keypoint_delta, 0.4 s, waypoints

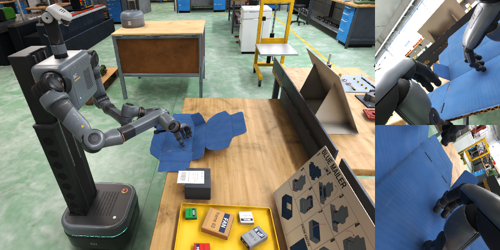R -47 822 1149, 35 94 -2, 20 -5 98, 54, tips 17 12 123, 27 82 124, 6 83 124, -16 84 121. L -170 776 1266, 48 87 15, -83 50 -23, 66, tips 16 -3 123, 27 -86 125, 6 -86 125, -16 -86 121. Base. Camera 843, -2 53 85, 100 4 0

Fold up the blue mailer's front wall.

R501518494493502489499501515t504489501i500504500m500500500r500500499 L583477503465499490453541477t501491501i500500500m500500500r500500500 B500500500
